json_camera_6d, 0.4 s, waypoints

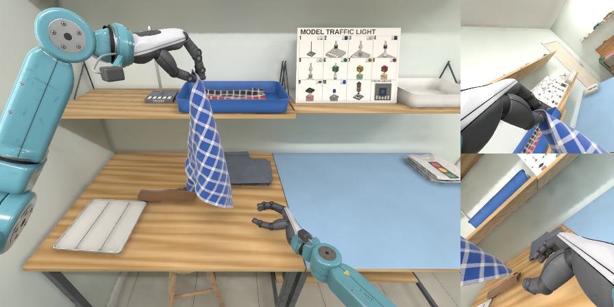R 92 193 662, -92 -6 39, 37 -49 79, 45, tips 15 17 124, 21 77 125, 4 78 125. L -72 -165 445, 49 41 77, -61 79 -4, 0, tips 15 -43 123, 21 -54 125, 4 -54 124. Base. Head 0 34. Camera 1478, 0 -83 -56
{"right": {"position": [0.092, 0.193, 0.662], "rotation": [-0.142, -0.871, -0.471, 0.372, -0.488, 0.790], "gripper": 0.045, "thumb": [0.015, 0.017, 0.124], "index": [0.021, 0.077, 0.125], "middle": [0.004, 0.078, 0.125]}, "left": {"position": [-0.072, -0.165, 0.445], "rotation": [0.625, 0.446, -0.641, -0.606, 0.794, -0.039], "gripper": 0.000, "thumb": [0.015, -0.043, 0.123], "index": [0.021, -0.054, 0.125], "middle": [0.004, -0.054, 0.124]}, "base": [0.000, 0.000, 0.000], "head": [0.001, 0.600]}

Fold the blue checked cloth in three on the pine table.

{"right": {"position": [0.079, 0.192, 0.663], "rotation": [-0.121, -0.898, -0.423, 0.452, -0.429, 0.782], "gripper": 0.046, "thumb": [0.015, 0.016, 0.124], "index": [0.021, 0.077, 0.125], "middle": [0.004, 0.077, 0.125]}, "left": {"position": [-0.071, -0.165, 0.445], "rotation": [0.627, 0.445, -0.640, -0.605, 0.795, -0.039], "gripper": 0.000, "thumb": [0.017, -0.052, 0.119], "index": [0.021, -0.046, 0.122], "middle": [0.004, -0.052, 0.123]}, "base": [0.000, 0.000, 0.000], "head": [0.003, 0.600]}
